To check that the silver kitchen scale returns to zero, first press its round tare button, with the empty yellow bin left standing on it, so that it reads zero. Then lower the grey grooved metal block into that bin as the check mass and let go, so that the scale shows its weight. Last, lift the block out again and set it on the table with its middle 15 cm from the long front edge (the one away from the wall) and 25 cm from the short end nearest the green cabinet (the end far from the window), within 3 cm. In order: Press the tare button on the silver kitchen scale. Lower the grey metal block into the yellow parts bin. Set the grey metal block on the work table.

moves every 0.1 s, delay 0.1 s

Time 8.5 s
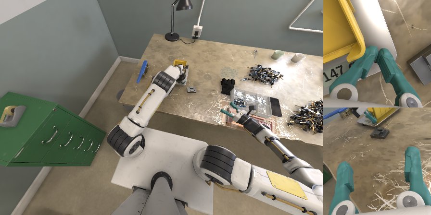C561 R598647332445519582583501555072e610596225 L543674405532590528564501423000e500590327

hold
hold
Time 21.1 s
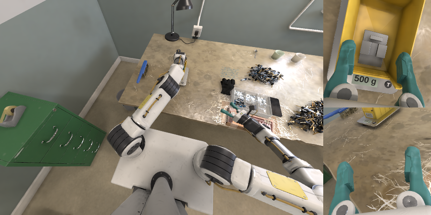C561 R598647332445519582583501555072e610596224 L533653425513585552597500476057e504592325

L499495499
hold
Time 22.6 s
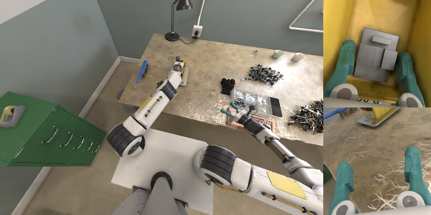C561 R598647332445519582583501555072e610596224 L534671427512585551597500476057e502606328

hold
hold
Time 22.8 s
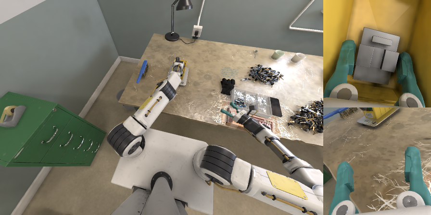C561 R598647332445519582583501555072e610596224 L534671427513585551597500476057e502606328

L499499499500500500460
L499499499500500500460
L498500499500500500460
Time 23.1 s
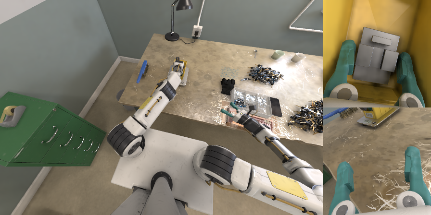C561 R598647332445519582583501555072e610596224 L534671427512585551597500476057e502606328

hold
L499499499500500500490
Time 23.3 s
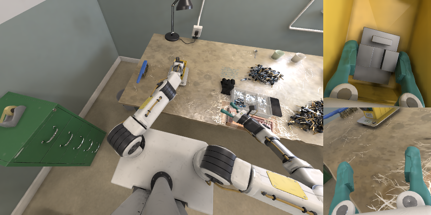C561 R598647332445519582583501555072e610596224 L534671427512585551597500476050e502606328

L499499499500500500490
L499499499500500500490
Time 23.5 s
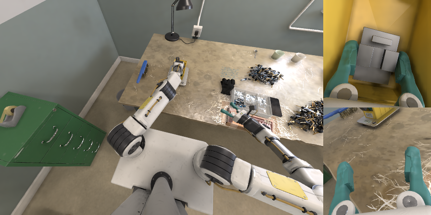C561 R598647332445519582583501555072e610596224 L534671427512585551597500476050e502606329

hold
hold
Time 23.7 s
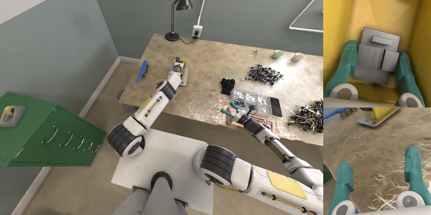C561 R598647332445519582583501555072e610596224 L534671427512585551597500476050e502606329

hold
hold
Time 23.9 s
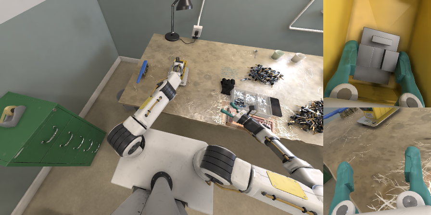C561 R598647332445519582583501555072e610596224 L534671427512585551597500476050e502606329

hold
L498494499
